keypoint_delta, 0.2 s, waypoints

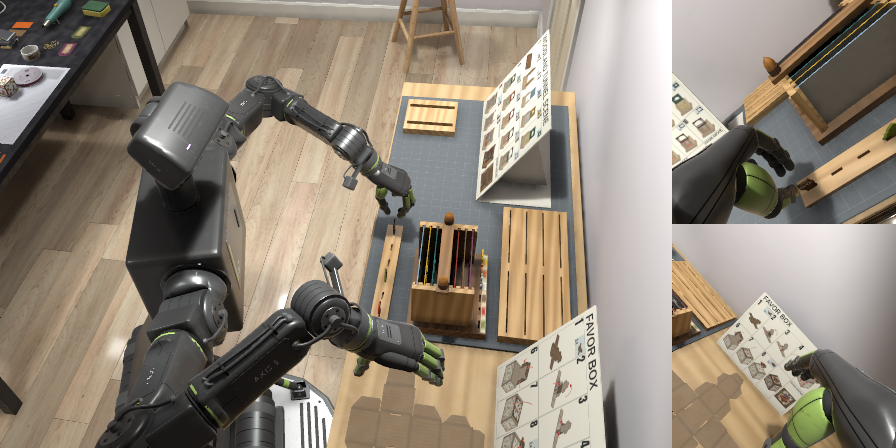R 29 949 554, 0 100 0, 100 0 7, 96, tips 15 -12 123, 21 106 124, 4 106 125, -13 107 122, -28 104 102. L 58 1226 1150, 0 100 0, -98 0 19, 16, tips 15 -31 125, 23 -62 125, 7 -62 126, -10 -40 66, -21 -39 59. Base. Camera 1332, -5 74 67, 100 7 0

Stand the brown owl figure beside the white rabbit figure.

R500500500t500500500 L499516498505500501496500502t500498500i500501500m500501500r500500500l500500500 B500500500
